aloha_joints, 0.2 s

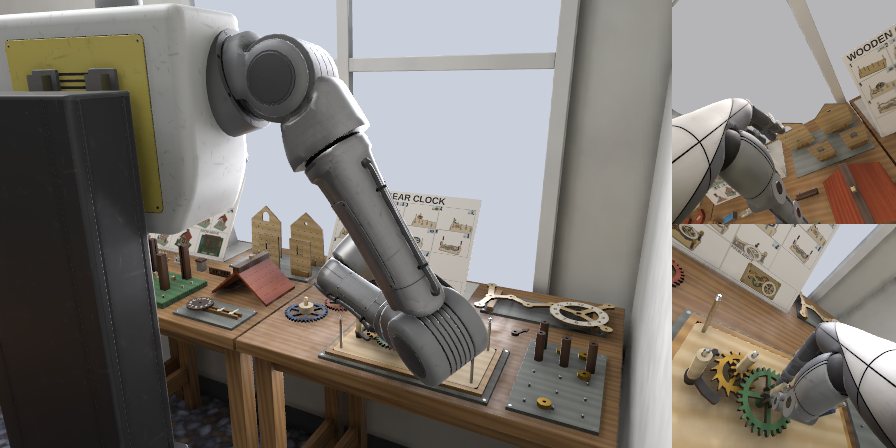R joints -6 35 -40 117 -18 -81 76, 439 -303 66, 1 -8 -100, 88 -48 5, 1, tips 16 38 134, 17 61 136, 7 48 68, -11 47 60. L joints 79 66 -88 123 47 -65 87, 649 202 370, 0 0 -100, -100 0 0, 104, tips 9 10 133, 25 -112 135, 6 -113 135, -11 -113 131. Torso joints 911. Base. Camera -565 -525 607, 90 32 -29, 33 -94 -2
[1.387, 1.156, -1.539, 2.139, 0.815, -1.143, 1.526, 1.00, 0.009, 0.010, 0.133, 0.025, -0.112, 0.135, 0.006, -0.113, 0.135, -0.011, -0.113, 0.131, -0.099, 0.608, -0.704, 2.034, -0.306, -1.417, 1.333, 0.01, 0.016, 0.038, 0.134, 0.017, 0.061, 0.136, 0.007, 0.048, 0.068, -0.011, 0.047, 0.060, 0.911, 0.000, 0.000, 0.000]

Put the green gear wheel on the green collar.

[1.387, 1.156, -1.539, 2.139, 0.815, -1.143, 1.526, 1.00, 0.009, 0.010, 0.133, 0.025, -0.112, 0.135, 0.006, -0.113, 0.135, -0.011, -0.113, 0.131, -0.099, 0.609, -0.703, 2.032, -0.305, -1.415, 1.333, 0.01, 0.016, 0.037, 0.133, 0.017, 0.062, 0.136, 0.007, 0.048, 0.068, -0.011, 0.046, 0.060, 0.911, 0.000, 0.000, 0.000]
